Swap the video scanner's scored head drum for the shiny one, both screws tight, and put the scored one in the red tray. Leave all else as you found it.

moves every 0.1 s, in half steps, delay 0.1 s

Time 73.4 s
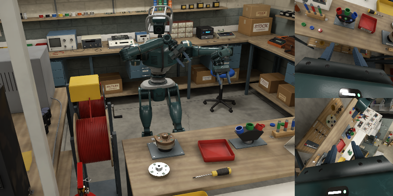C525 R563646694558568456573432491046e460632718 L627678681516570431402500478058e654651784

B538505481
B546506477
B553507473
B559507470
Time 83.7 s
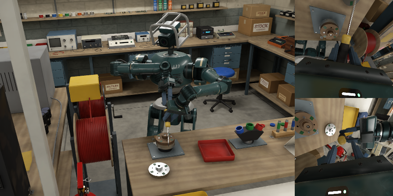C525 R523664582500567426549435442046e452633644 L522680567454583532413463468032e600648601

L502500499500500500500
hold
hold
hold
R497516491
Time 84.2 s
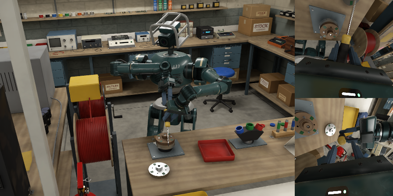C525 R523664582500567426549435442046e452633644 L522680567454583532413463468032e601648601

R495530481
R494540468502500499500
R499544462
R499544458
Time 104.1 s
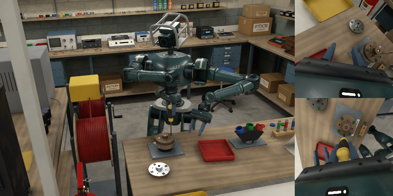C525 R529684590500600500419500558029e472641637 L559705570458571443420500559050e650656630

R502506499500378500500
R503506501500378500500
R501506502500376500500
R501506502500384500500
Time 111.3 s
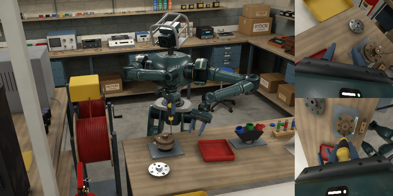C525 R529682590500600500453500588029e471639637 L559705570458571443420500559050e650656630

R499500503500620500500
R499500503501620502500
R501500502500618500500
R501500502500618500500
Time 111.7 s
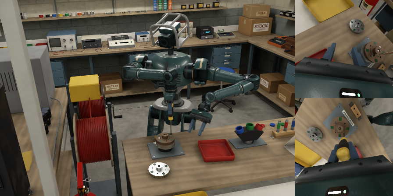C525 R528682591500600500538500593029e471637638 L559705570458571443420500559050e650656630

R501500502500618500500
R501498502500620500500
R503498501500620500500
R503500501500618500500
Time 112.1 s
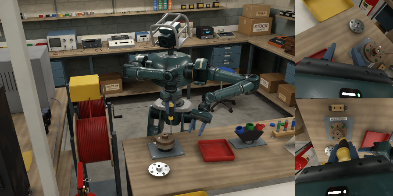C525 R529682591500600500595500531029e471636638 L559705570458571443420500559050e650656630

R503500501500618500500
R503498501502618499500
R503498501502616499500
R502502499500606500500
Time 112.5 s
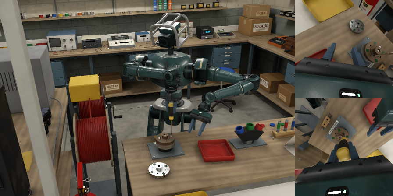C525 R529682591500600500585500448029e471633639 L559705570458571443420500559050e650656630

R502504499500588500500
R500510500500556500500
R500516500500518500500
R498512501500460500500
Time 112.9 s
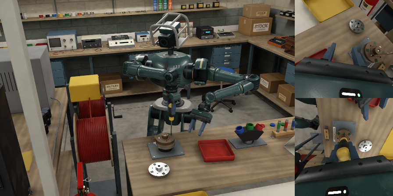C525 R529683591500600500547500412029e472632639 L559705570458571443420500559050e650656630

R498506501500410500500
R497506499500384500500
R497506499500378500500
R497506499500378500500
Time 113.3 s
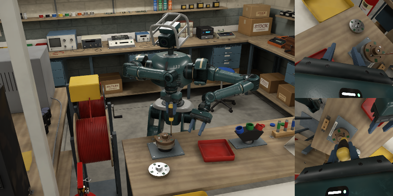C525 R529684591500600500590500457029e471634638 L559705570458571443420500559050e650656630

R497506499500378500500
R497506499500378500500
R497506497500376500500
R499506496500376500500
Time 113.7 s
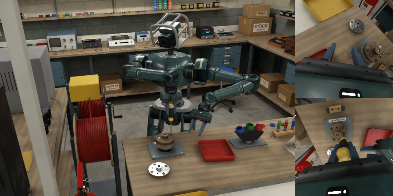C525 R529684591500600500591500542029e471636638 L559705570458571443420500559050e650656630

R499506496500378500500
R499506498500378500500
R499506498499378498500
R501506497499378498500
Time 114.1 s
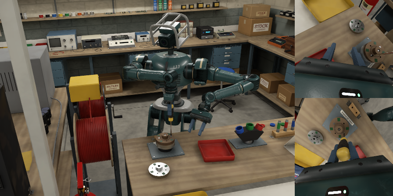C525 R529684591500600500526500597029e471638638 L559705570458571443420500559050e650656630

R501506497500378500500
R503506497500378500500
R502506499500376500500
R502506499500376500500
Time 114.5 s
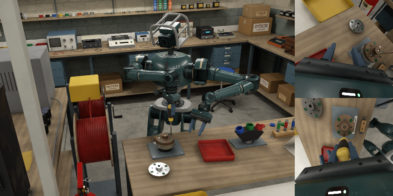C525 R529684590500600500442500582029e471640637 L559705570458571443420500559050e650656630

R502506499500378500500
R502506499502378499500
R502506499502378499500
R503506501500378500500
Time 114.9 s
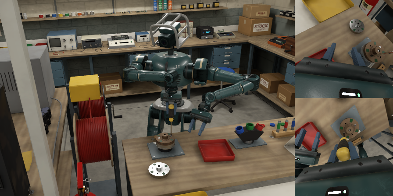C525 R529684590500600500400500496029e472641637 L559705570458571443420500559050e650656630

R501506502500386500500
R501506502500426500500
R500506500502470499500
hold
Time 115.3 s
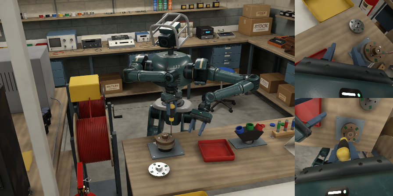C525 R530684590500600499416500446029e472641637 L559705570458571443420500559050e650656630

hold
R500496500500514500500
R500488500500534500500
R497486499500570500500
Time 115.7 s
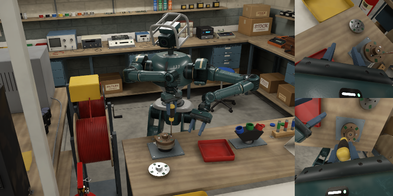C525 R530683590500600500412500452029e472641637 L559705570458571443420500559050e650656630

R497492499500600500500
R497498499500614500500
R497500499500618500500
R498500501500618500500
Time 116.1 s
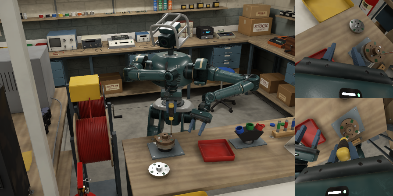C525 R529682590500600500402500521029e472640637 L559705570458571443420500559050e650656630

R498500501500618500500
R498500501500618500500
R498500501500620500500
R499498503500620500500
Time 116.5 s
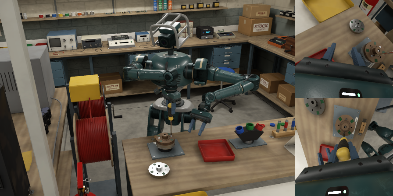C525 R529682590500600500453500588029e472639637 L559705570458571443420500559050e650656630

R499498503500618500500
R499500503500618500500
R499500503500618500500
R501500502500618500500
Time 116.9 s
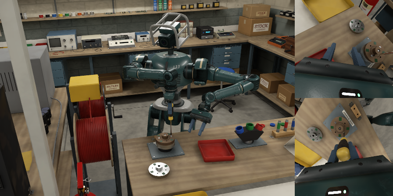C525 R528682591500600500537500593029e471637638 L559705570458571443420500559050e650656630

R501500502500618500500
R503500501500620500500
R503498501500620500500
R503498501500618500500
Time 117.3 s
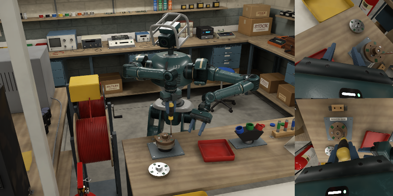C525 R529682591500600500595500531029e471636638 L559705570458571443420500559050e650656630

R503500501500618500500
R503500501500620500500
R503500501500616500500
R502500499500604500500
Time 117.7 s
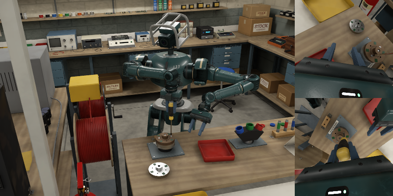C525 R529682591500600500585500448029e471633639 L559705570458571443420500559050e650656630

R502504499502588499500
R500510500500556500500
R500516500500518500500
R500512500500460500500
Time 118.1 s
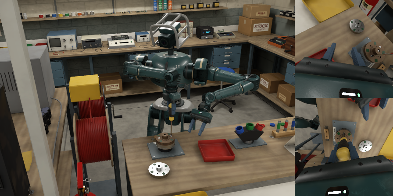C525 R529683591500600500547500412029e472632639 L559705570458571443420500559050e650656630

R498506501500410500500
R498506501500384500500
R497506499500378500500
R497506499500378500500
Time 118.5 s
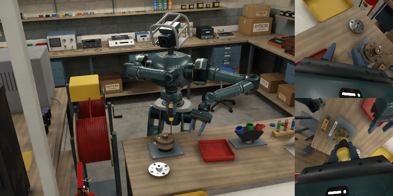C525 R529684591500600500590500457029e471634639 L559705570458571443420500559050e650656630

R497506499500378500500
R497506499500378500500
R497506497500378500500
R497506497500378500500
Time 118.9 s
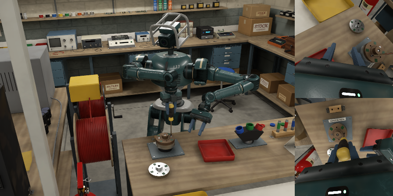C525 R529684591500600500591500542029e471636638 L559705570458571443420500559050e650656630

R499506496500378500500
R499506498500378500500
R499506498500378500500
R501506497500376500500
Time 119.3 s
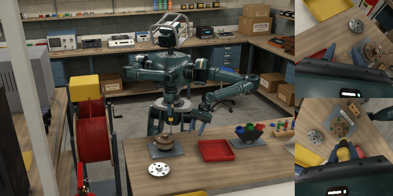C525 R529684591500600500526500597029e471638638 L559705570458571443420500559050e650656630

R501506497500376500500
R501506497500378500500
R501506497500378500500
R501506497500378500500
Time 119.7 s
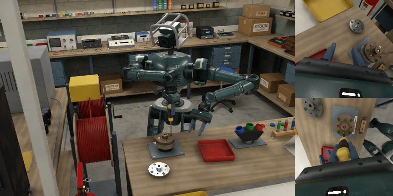C525 R529684590500600500442500581029e471640637 L559705570458571443420500559050e650656630

R502506499500378500500
R502506499500378500500
R503506501500378500500
R503506501500378500500
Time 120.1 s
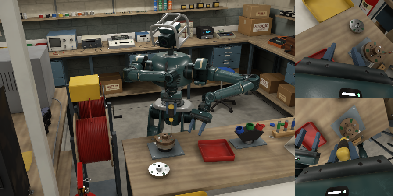C525 R529684590500600500400500507029e472641637 L559705570458571443420500559050e650656630

R503506501500386500500
R500506500500426500500
R500506500500470500500
hold
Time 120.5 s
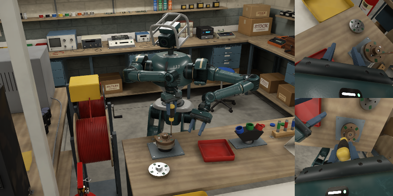C525 R529684590500600500416500446029e472641637 L559705570458571443420500559050e650656630

hold
R500494500502510499500
R500484500502528499500
R499474498500564500500
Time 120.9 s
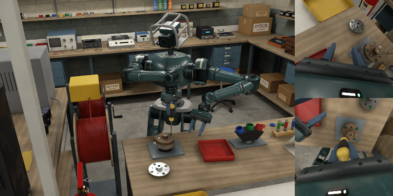C525 R529683590500600500413500450029e472641637 L559705570458571443420500559050e650656630

R497472499500596500500
R496476500500612500500
R496486500500616500500
R493492498500616500500
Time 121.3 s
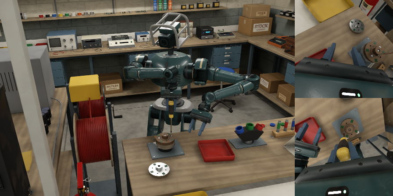C525 R529678590500600500401500517029e472638637 L559705570458571443420500559050e650656630

R489498498500616500500
R485500499500616500500
R482500498500618500500
R480498499500618500500
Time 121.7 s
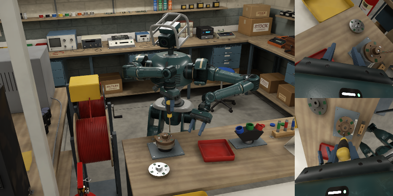C525 R526677590500600500448500585029e471636638 L559705570458571443420500559050e650656630

R480498497502616499500
R478500498502616499500
R478500498500618500500
R478500498500618500500
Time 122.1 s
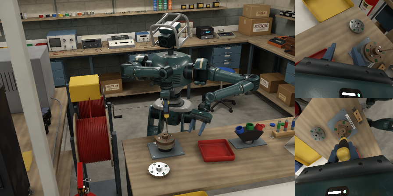C525 R522677589500600500531500595029e467635639 L559705570458571443420500559050e650656630

R478500498500616500500
R478500498501616502500
R477498496501616502500e488482507
R482498496500618500500
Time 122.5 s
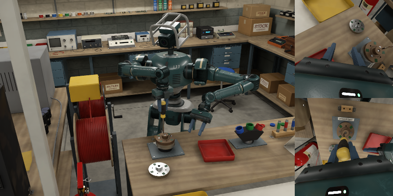C525 R517677589500600500592500539029e464634640 L559705570458571443420500559050e650656630

R482500496500618500500
R484502497500616500500
R486498497500616500500
R490498497500616500500
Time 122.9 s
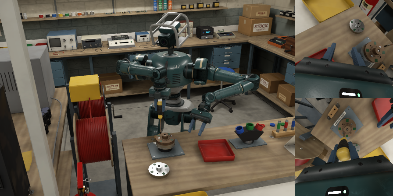C525 R513677588500600500590500456029e461631641 L559705570458571443420500559050e650655630

R492500496500618500500
R495504498500618500500
R497510497500618500500
R499520498502616499500
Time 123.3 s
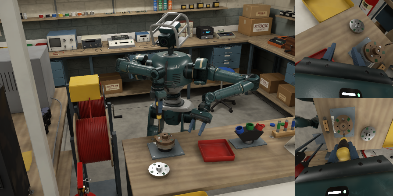C525 R512678587500600500526500403029e461628642 L559705570458571443420500559050e650655630

R501528497502608499500
R502522499500570500500
R502514499
R500512500
